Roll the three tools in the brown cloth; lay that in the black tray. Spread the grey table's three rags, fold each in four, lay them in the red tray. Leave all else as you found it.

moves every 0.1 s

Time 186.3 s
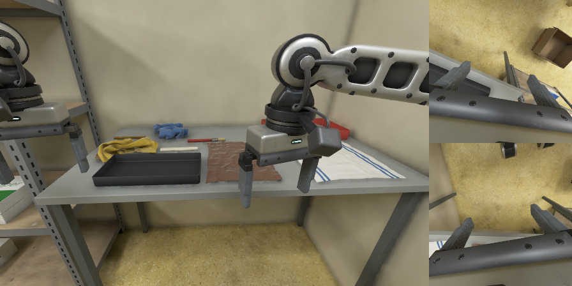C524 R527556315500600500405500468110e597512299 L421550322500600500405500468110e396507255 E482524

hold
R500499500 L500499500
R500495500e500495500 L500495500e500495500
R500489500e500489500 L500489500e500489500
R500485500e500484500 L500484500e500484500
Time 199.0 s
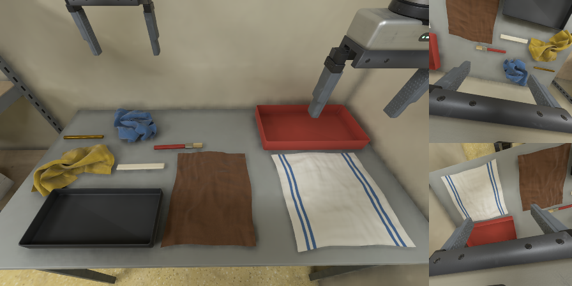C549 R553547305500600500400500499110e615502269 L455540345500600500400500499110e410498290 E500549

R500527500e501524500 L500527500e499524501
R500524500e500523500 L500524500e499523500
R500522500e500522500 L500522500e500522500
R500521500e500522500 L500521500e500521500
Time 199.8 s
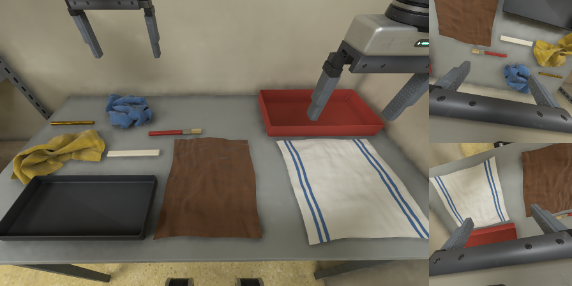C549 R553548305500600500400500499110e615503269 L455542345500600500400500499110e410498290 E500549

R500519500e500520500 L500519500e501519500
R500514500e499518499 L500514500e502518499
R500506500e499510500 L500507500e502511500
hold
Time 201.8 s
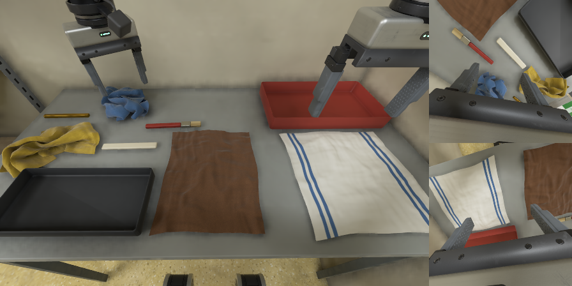C549 R553546305500600500400500499110e615502269 L448559342500600500420500441080e402503287 E500549

L493519497500481500495
L493520497500481499500
L493520496500481499495
L492520496500481500500
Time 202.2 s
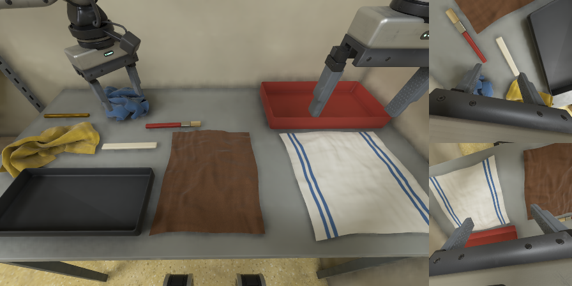C549 R553546305500600500400500499110e615502269 L445567340500600500440500420070e399506285 E500549

L493520496500481500495
L493519497500482500500
L493518497500482500495
L493518497500483500500e497502498
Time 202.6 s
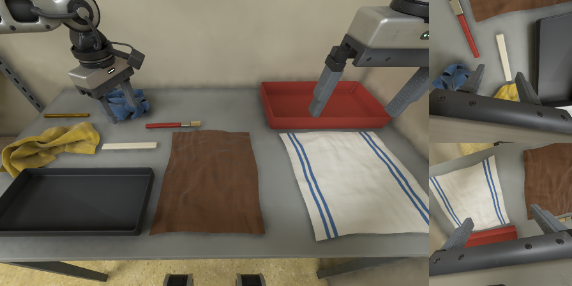C549 R553546305500600500400500499110e615502269 L442576339500600500463500407060e396509284 E500549

L494517497500484500496
L494516497500484500500
L494516497500485500497
L495514498500487500500
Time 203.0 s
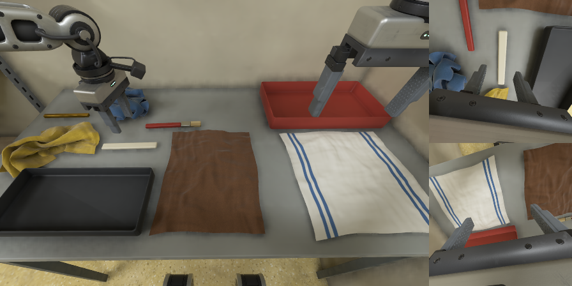C549 R553546305500600500400500499110e615502269 L440583337500600500486500401053e395510284 E500549

L496513498500488500500
L496512497500489500500
L496510497500491500500
L498505499500495500500
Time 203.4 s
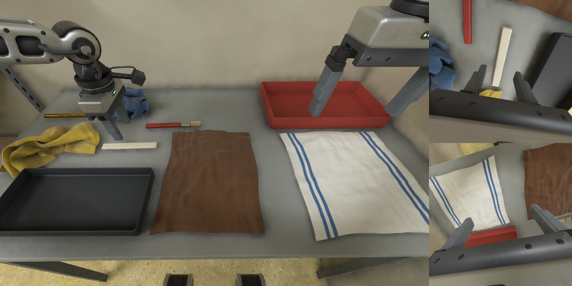C549 R553546305500600500400500499110e615502269 L438588336500600500502500400053e394512283 E500549

L500501500500498500497
hold
L500500500
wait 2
L500505500
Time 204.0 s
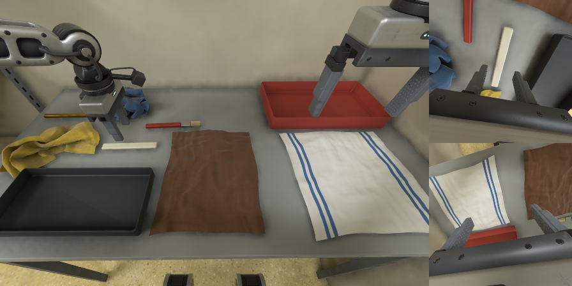C549 R553546305500600500400500499110e615502269 L438588336500600500504500400050e394512283 E500549

L500510500
L499514500
L499516500500500500497
L500518500
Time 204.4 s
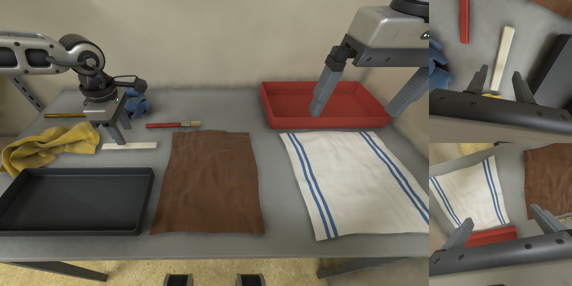C549 R553546305500600500400500499110e615502269 L438593336500600500504500400047e394515284 E500549

L500519500
L500518500
L500517500
L500514500
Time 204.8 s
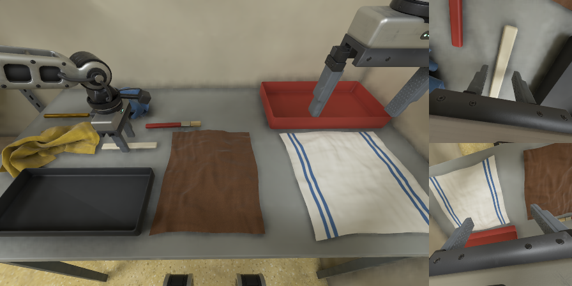C549 R553546305500600500400500499110e615502269 L438601336500600500504500400047e395518286 E500549

L500512500
hold
L500502500
hold
hold
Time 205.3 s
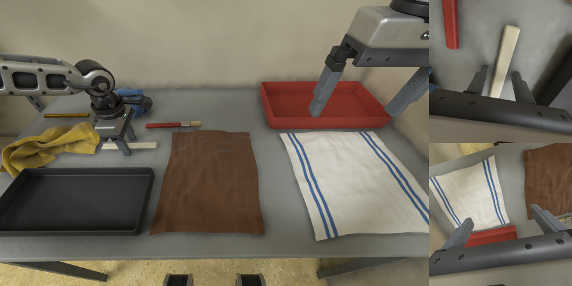C549 R553546305500600500400500499110e615502269 L438604336500600500504500400047e395520286 E500549

L500500500500500500494
hold
L500500500500500500494
hold
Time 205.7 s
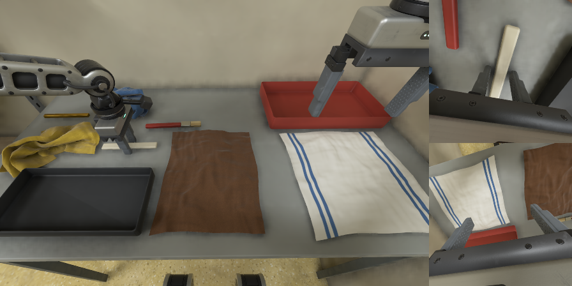C549 R553546305500600500400500499110e615502269 L438604336500600500504500400037e395520286 E500549

L500500500500500500494
hold
L500500500500500500494
hold
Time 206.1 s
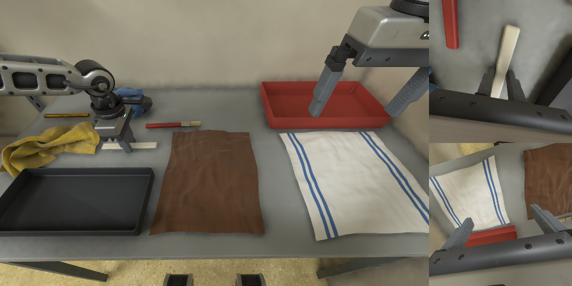C549 R553546305500600500400500499110e615502269 L438604336500600500504500400025e395520286 E500549

L500500500500500500494
hold
L500500500500500500494
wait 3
L501494500
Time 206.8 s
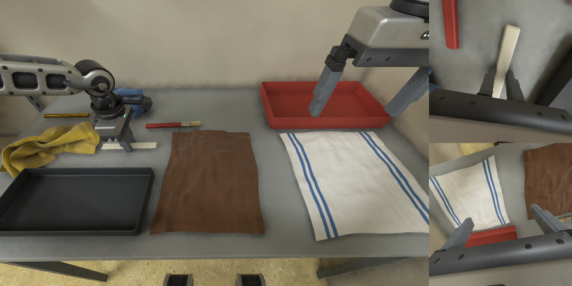C549 R553546305500600500400500499110e615502269 L438604336500600500504500400021e395520286 E500549

L502488500e501491499
L503482500
L504481499
L504483499
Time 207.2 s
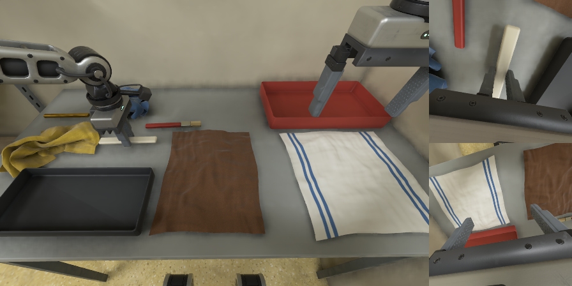C549 R553546305500600500400500499110e615502269 L439597336500600500504500400021e395516285 E500549

L505487499
L509491498500501500500
L514495497
L520497496
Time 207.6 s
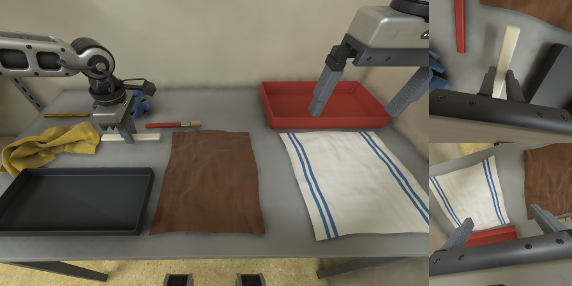C549 R553546305500600500400500499110e615502269 L443593335500600500503500400021e396514286 E500549

L526498495
L533498493
L538498492500501500500
L541498492e524494515
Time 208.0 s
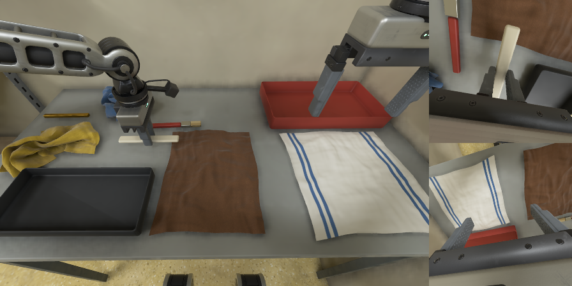C549 R553546305500600500400500499110e615502269 L458593332500600500502500400021e403513291 E500549

L543498492e528494516
L544498492e529495515
L544499491500501499500e530498514
L543499491
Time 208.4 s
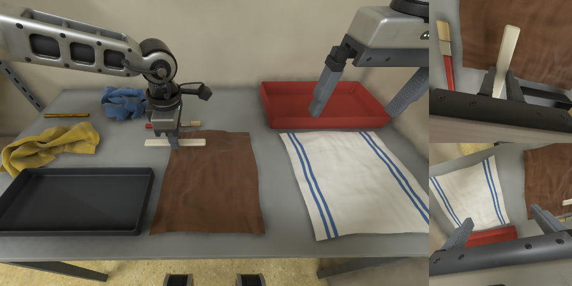C549 R553546305500600500400500499110e615502269 L476592329500600500502500400021e415511298 E500549

L540499491
L536498493
L531499494
L525500495500501500500
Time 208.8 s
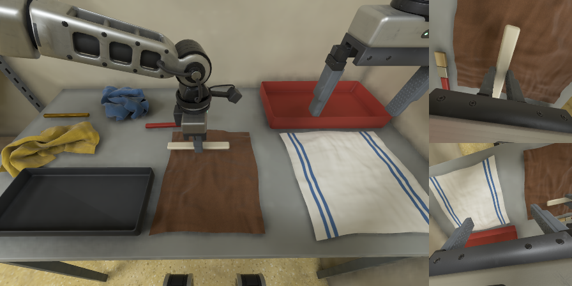C549 R553546305500600500400500499110e615502269 L491592326500600500501500400021e427511302 E500549

L519500496
L513503496
L509506497
L507511499
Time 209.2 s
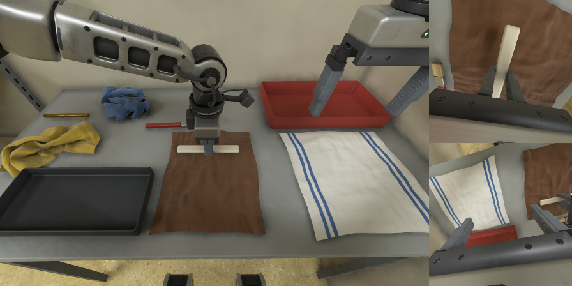C549 R553546305500600500400500499110e615502269 L497593325500600500501500400021e432512303 E500549

L506514499
L505517498
L505517499
L504515499
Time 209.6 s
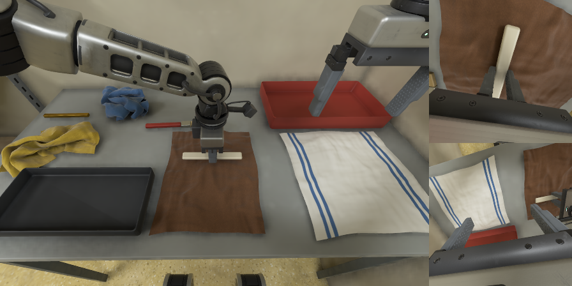C549 R553546305500600500400500499110e615502269 L499600324500600500501500400021e435516304 E500549

L503511499
L501506499
hold
L500500500
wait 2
L500500500
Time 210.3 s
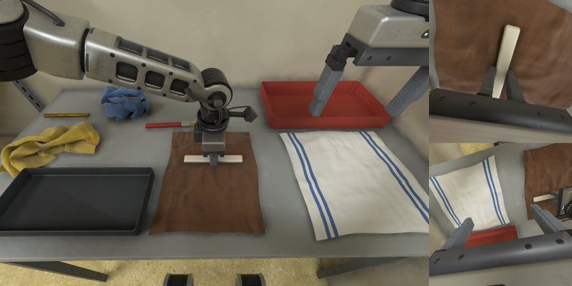C549 R553546305500600500400500499110e615502269 L499603324500600500501500400021e436518305 E500549

L500501500500500500512
hold
L500501500
hold
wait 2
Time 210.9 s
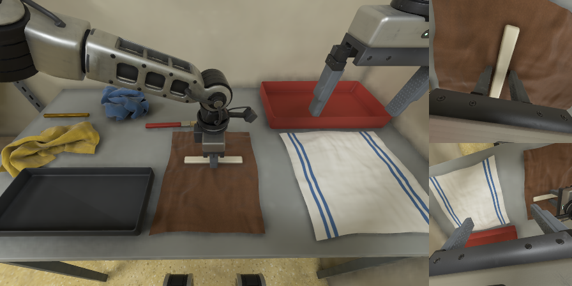C549 R553546305500600500400500499110e615502269 L499603324500600500501500400033e436518305 E500549

L499494500
L498487501500500500503
L498482501e496486497
L497480501
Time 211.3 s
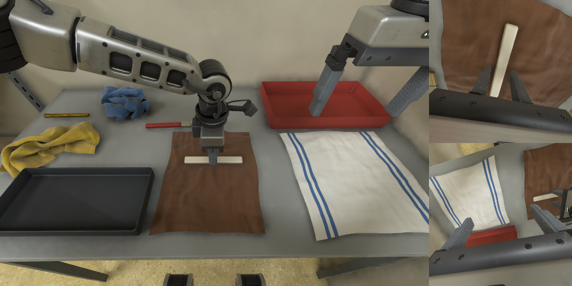C549 R553546305500600500400500499110e615502269 L499598324500600500501500400036e435515304 E500549

L497480502
L495482502
L492484503
L488485505500500501500
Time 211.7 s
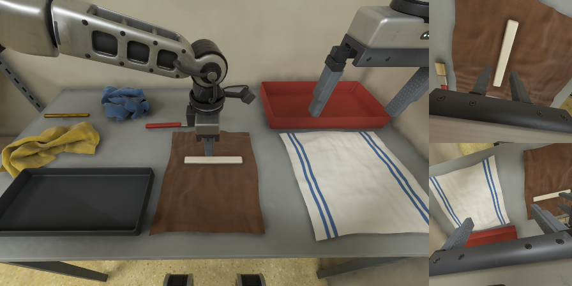C549 R553546305500600500400500499110e615502269 L496590325500600500501500400036e432511303 E500549

L482486507500500502500
L476486509501500502500
L470486512501499503500
L466486514501499503500
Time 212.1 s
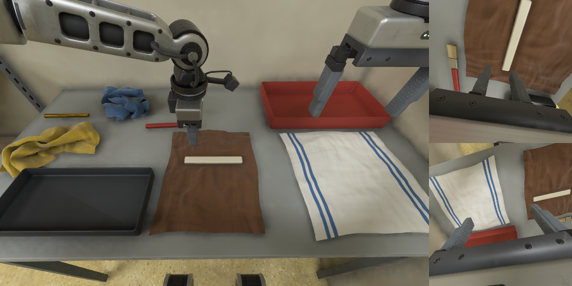C549 R553546305500600500400500499110e615502269 L485584329497600501502501400036e426507300 E500549

L462487516501500504500
L458488517501500504500
L456488519502500505500
L454489519502499505500e481493489
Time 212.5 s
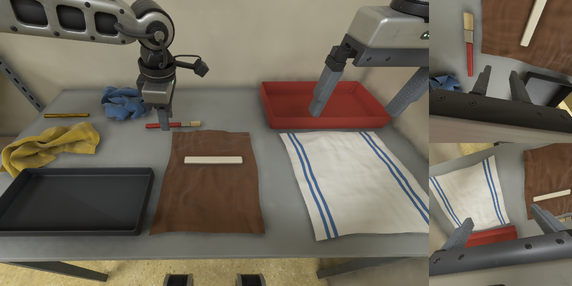C549 R553546305500600500400500499110e615502269 L467579337491600504501504400036e416506296 E500549

L454490519502499505500
L453491519501500505500
L454493519501500505500
L455494518502499505500
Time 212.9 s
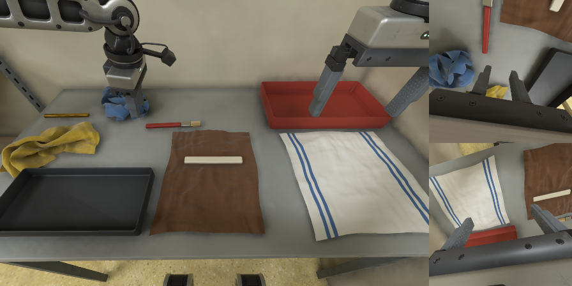C549 R553546305500600500400500499110e615502269 L447575345484599505502505400036e408505292 E500549

L458496516502499505500
L460497515501500504500
L461500514501500504500
L462503514501499504500e493502496
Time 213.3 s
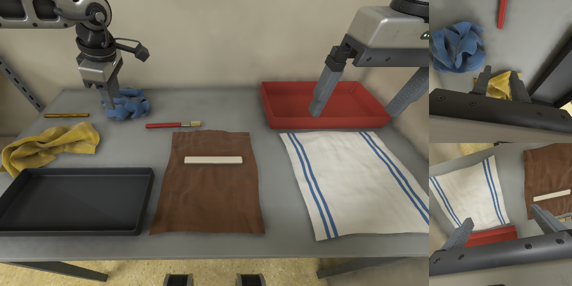C549 R553546305500600500400500499110e615502269 L430575351478597507502507400036e403506289 E500549

L462506514502499505500
L461507515502499505500
L460510514501500505500
L460511514501499505500e493517500
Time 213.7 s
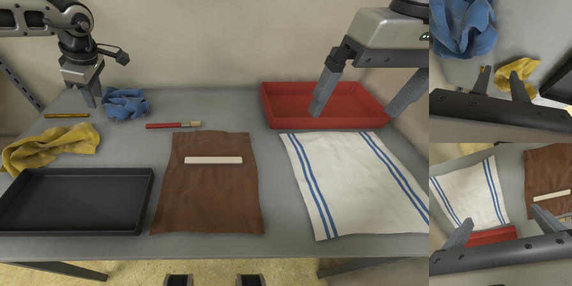C549 R553546305500600500400500499110e615502269 L413578357471595508502509400036e401509288 E500549

L460512514502499505500e494517501
L460514514502499505500
L461514513501499504500
L463514513501499504500
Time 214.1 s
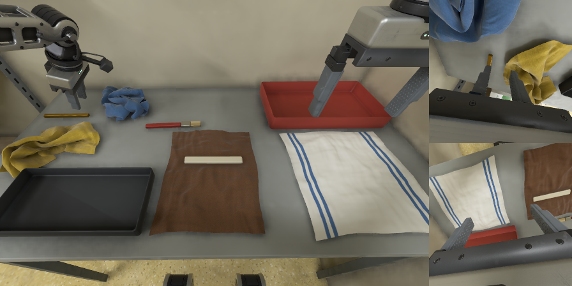C549 R553546305500600500400500499110e615502269 L396584363465593509504511401036e399515289 E500549

L465514512501500504500
L467513512502500504500
L470512510502499504500
L474511509501499504500
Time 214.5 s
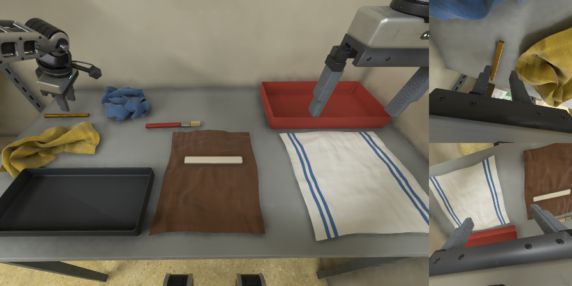C549 R553546305500600500400500499110e615502269 L383589367460591510504513401036e401521291 E500549

L478509508501500503500
L481507507501500502500
L489504504
hold
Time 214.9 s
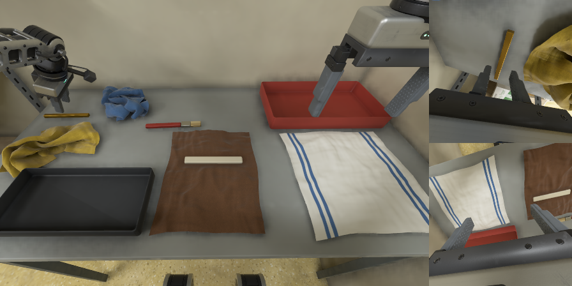C549 R553546305500600500400500499110e615502269 L376592369458590511504514401036e403525293 E500549

hold
hold
L499503500
L498506501500500500496
L497510501
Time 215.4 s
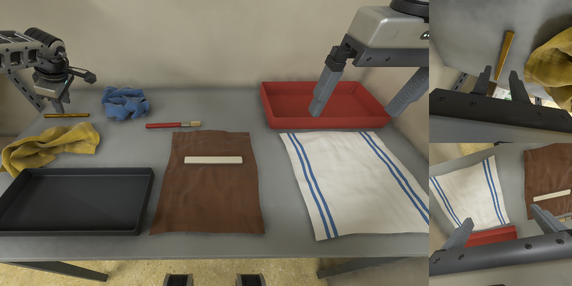C549 R553546305500600500400500499110e615502269 L376594370458590511504514401032e403526293 E500549

L496511501500500500495
L496512501
L497512502
L497512502
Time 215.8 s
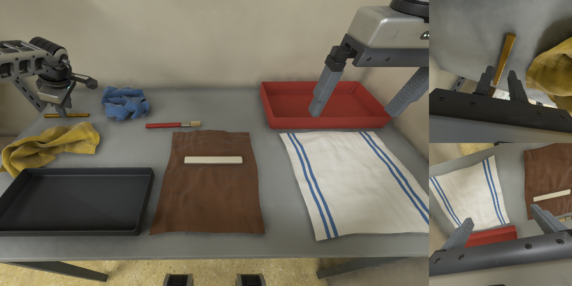C549 R553546305500600500400500499110e615502269 L374599370458590511504514401030e405529295 E500549

L496511501500500501496
L496510501
L497508501500500500500
L499505501
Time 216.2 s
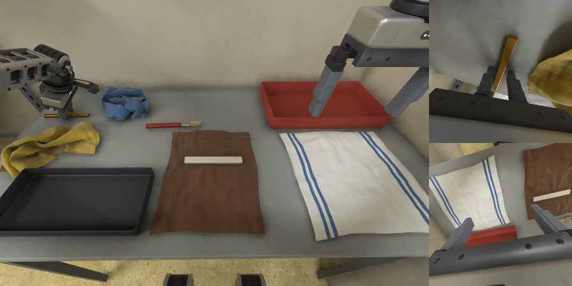C549 R553546305500600500400500499110e615502269 L373602370457590511504514401026e407533296 E500549

hold
hold
hold
L500501500500500500474
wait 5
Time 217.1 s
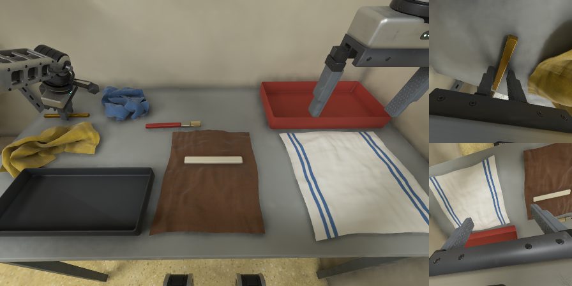C549 R553546305500600500400500499110e615502269 L373603370457590511504514401015e407533296 E500549

hold
hold
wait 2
L501494499
L501488498
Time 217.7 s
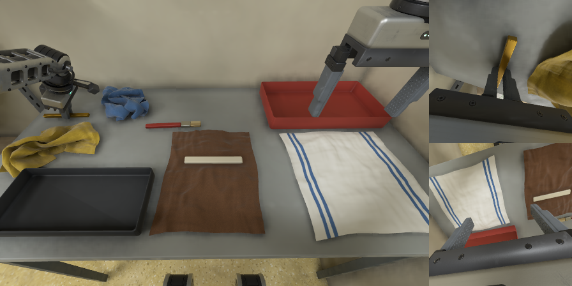C549 R553546305500600500400500499110e615502269 L373602370457590511504514401011e406533295 E500549

L501480498
L503477497
L503476497
L503478496
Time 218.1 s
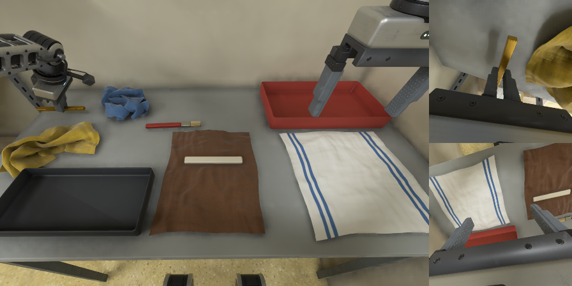C549 R553546305500600500400500499110e615502269 L374593369457590511504514401011e403526293 E500549

L504481496
L506483495
L509487494
L513489494
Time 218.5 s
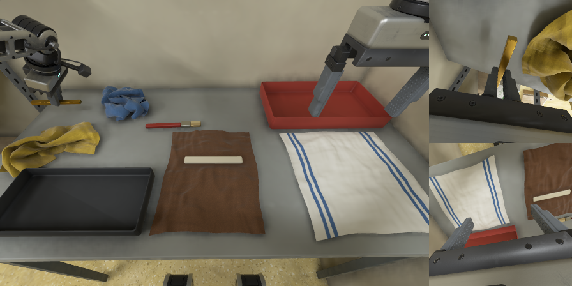C549 R553546305500600500400500499110e615502269 L377586367457590511504514401011e400521290 E500549

L520491493499500500500
L526491492
L532491490499500500500
L537491489499500500500
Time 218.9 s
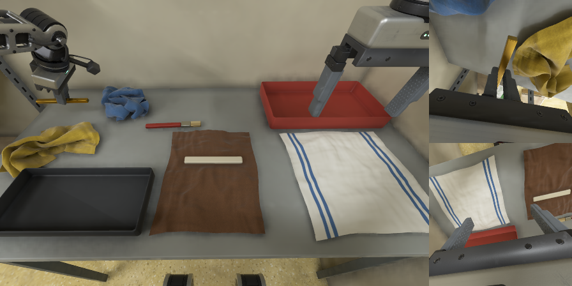C549 R553546305500600500400500499110e615502269 L387583364457590510504513401011e398517289 E500549

L542492489498500500500
L546493489
L548494488498500499500
L548495488498501499500
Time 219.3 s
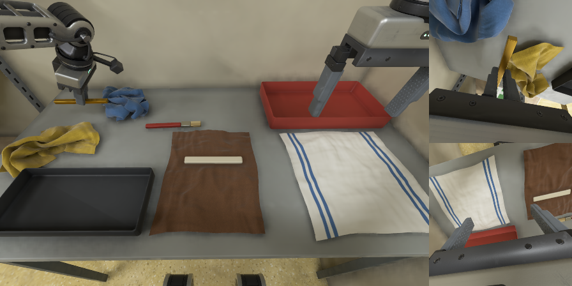C549 R553546305500600500400500499110e615502269 L406580359457590508504511401011e401513290 E500549

L547496487498501500500
L547497487498500500500
L545497488498500500500
L543498488498500500500
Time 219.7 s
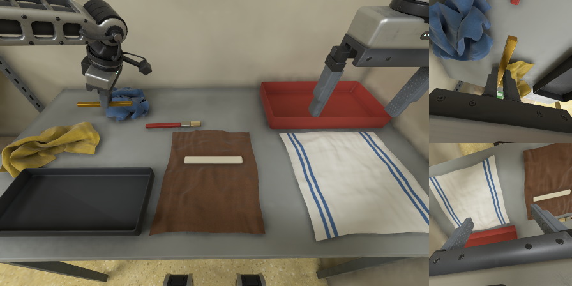C549 R553546305500600500400500499110e615502269 L426578354458590506503508400011e408511294 E500549

L541500488
L541501487498500500500
L543503486
L545504486498501500500
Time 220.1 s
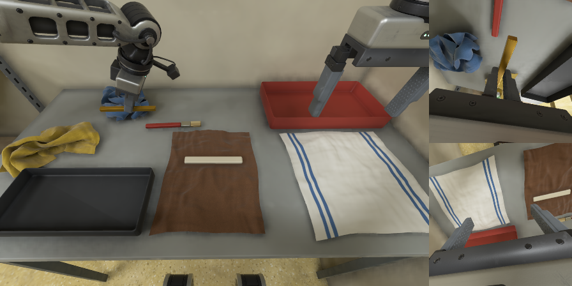C549 R553546305500600500400500499110e615502269 L444579348457590504503506400011e416511298 E500549

L546505486e528500510
L547506485498500499500e532497509
L546508484
L546508485499500500500
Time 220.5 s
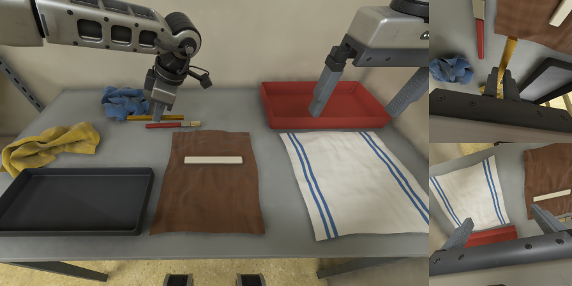C549 R553546305500600500400500499110e615502269 L463581342458591502502503400011e429510302 E500549

L545509485499501500500
L543510486498501500500
L539510487
L537510488
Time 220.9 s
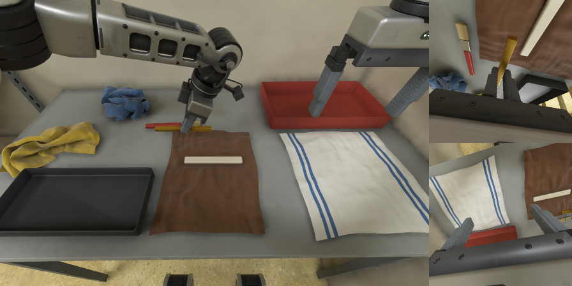C549 R553546305500600500400500499110e615502269 L482586336457591500501501400011e444514305 E500549

L532510489499500499500
L528511491
L522510494
L517510495500501500500
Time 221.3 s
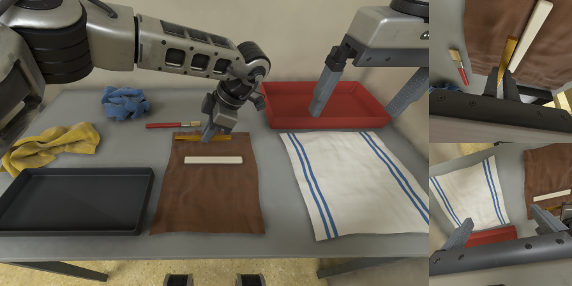C549 R553546305500600500400500499110e615502269 L494590332458591499502500400011e454519305 E500549

L511510497
L508512498
L506512499
L505513499
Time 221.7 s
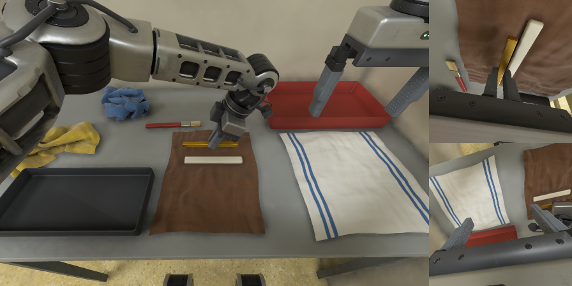C549 R553546305500600500400500499110e615502269 L498595331458591500501500400011e458522305 E500549

L505513499
L504512500
L503510500
L503508499
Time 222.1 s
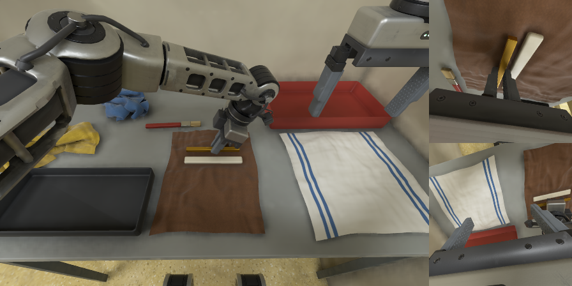C549 R553546305500600500400500499110e615502269 L500600331458591500501500400011e460526304 E500549

L502504499
hold
hold
L500500501500500500507
